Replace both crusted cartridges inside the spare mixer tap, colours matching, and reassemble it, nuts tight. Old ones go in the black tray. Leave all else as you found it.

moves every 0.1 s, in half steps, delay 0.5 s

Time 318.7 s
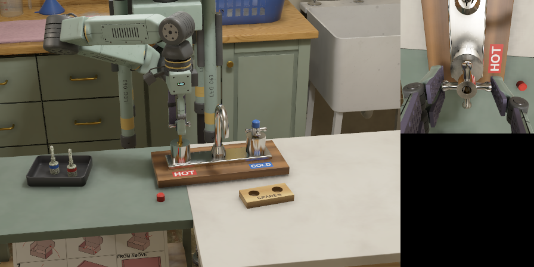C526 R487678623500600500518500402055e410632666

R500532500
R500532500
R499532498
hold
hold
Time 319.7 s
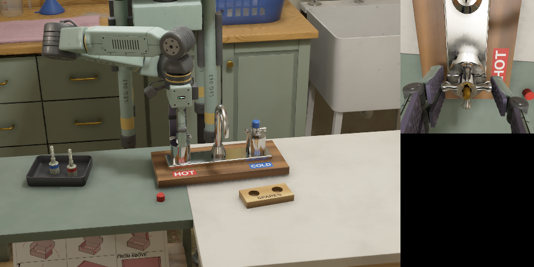C526 R487686623500600500518500402055e408637665

R500498500500498500514
hold
R500498500500500500500
hold
hold
hold
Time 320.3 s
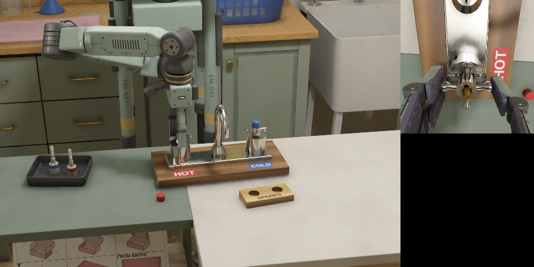C526 R487686623500600500518500402055e409636665

R500492500
R500478500
R498458496
R495444491
R491444469
R479464434
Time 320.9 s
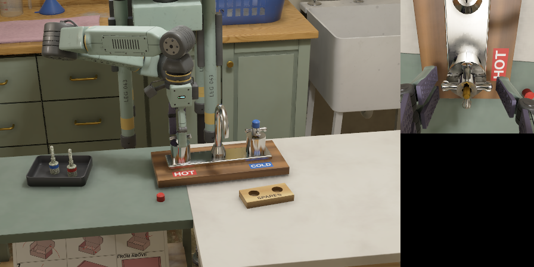C526 R487686623500600500518500402070e409636665

R470490407e517512468
R467512398
R469536401
R473558408
R478580428
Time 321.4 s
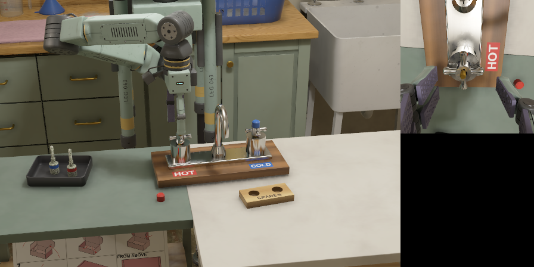C526 R486675620500600500518500402070e410632666

R482596448
R490594467
R496582484
R500554496
R500522500
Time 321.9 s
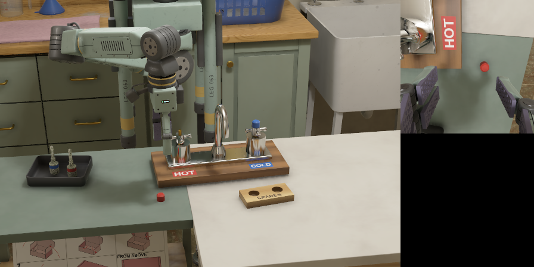C526 R478680596500600501518501402070e415637657

hold
R500500500
hold
R500508500500500500464
R500524500e495520498
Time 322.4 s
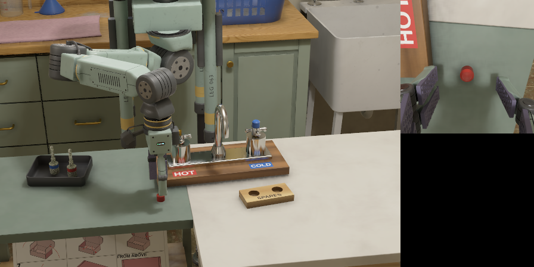C526 R476700588500600501518501402070e414647653

R498532501
R498532501
R500520500
R500510500
hold
R500500500
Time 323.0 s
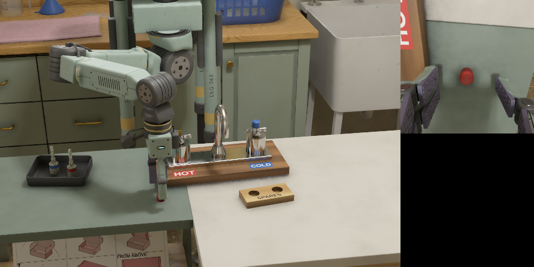C526 R476703588500600500518500402065e413649653

hold
R500500500500500500475
hold
hold
hold
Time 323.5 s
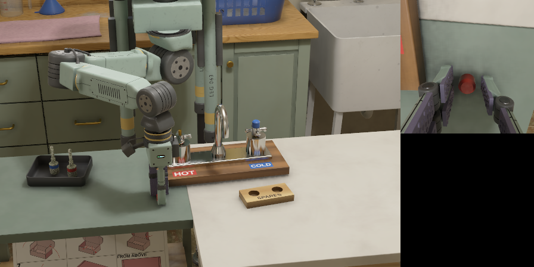C526 R476708588500600500518500402034e413651653

hold
R500500500
hold
hold
hold
hold
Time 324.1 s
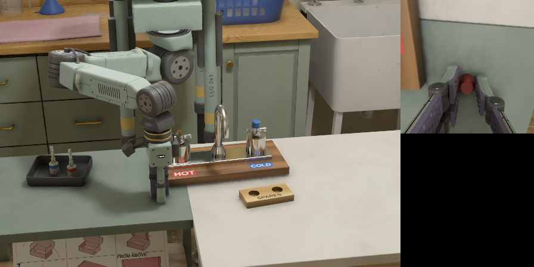C526 R476708588500600500518500402019e413651653

R500488500
R500470500
R500442500
R502416504
R504400512
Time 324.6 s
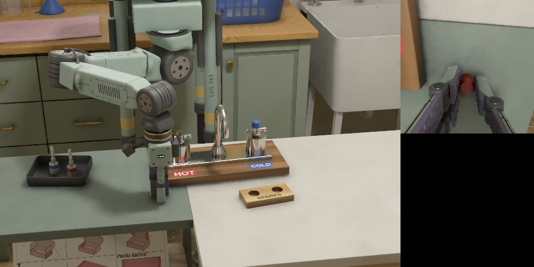C526 R476708588500600500518500402018e413651653

R508400525
R513406543
R521420563
R525444579e491470530
R530462593e485478532
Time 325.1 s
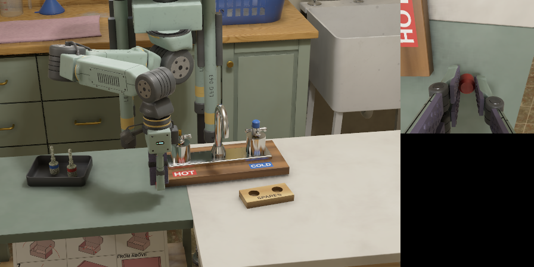C526 R476696588500600500518500402018e414646653

R530482597e483486532
R531498594e483490529
R526512581
R516524553
R507524523
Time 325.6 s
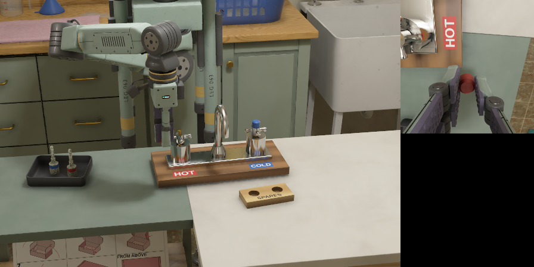C526 R481673603500600499518499402018e413633661

hold
hold
hold
hold
R499504498
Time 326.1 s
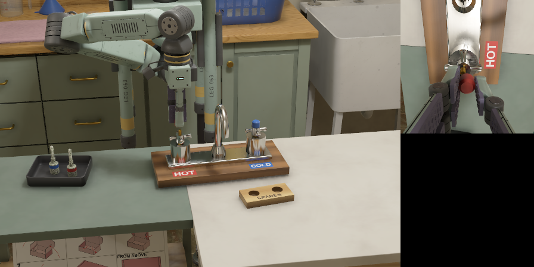C526 R487674622499600499518499402018e410631666

R499508498
R500512500
R500512500
R500514500
R500514500
R500514500
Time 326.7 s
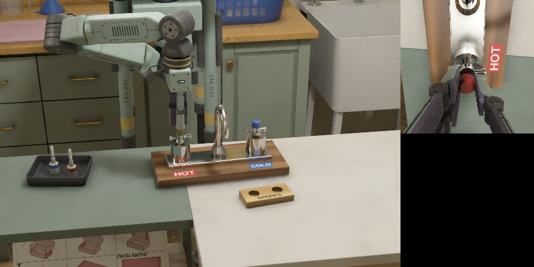C526 R487676623500600500518500402018e410632666

R500514500
R500514500
R500520500
R500524500
R500528500
